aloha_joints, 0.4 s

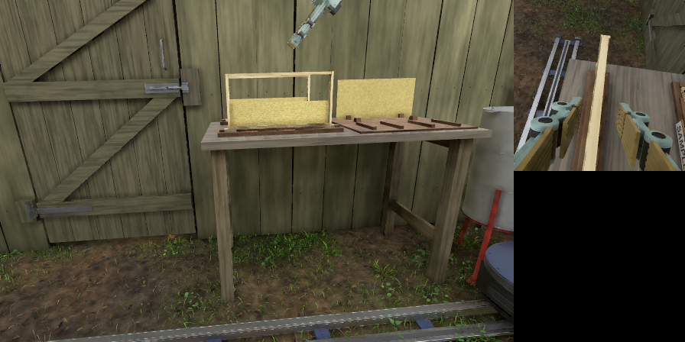R joints 41 35 79 31 34 131, 880 -620 1170, 62 -16 -77, -24 -97 1, 50. Torso joints 40. Base. Camera 1434 490 1007, -31 -90 -30, -94 33 -3
[0.723, 0.604, 1.380, 0.547, 0.590, 2.292, 0.28, 0.040, 0.000, 0.000, 0.000]

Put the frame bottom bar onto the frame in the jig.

[0.725, 0.596, 1.377, 0.537, 0.606, 2.302, 0.28, 0.040, 0.000, 0.000, 0.000]
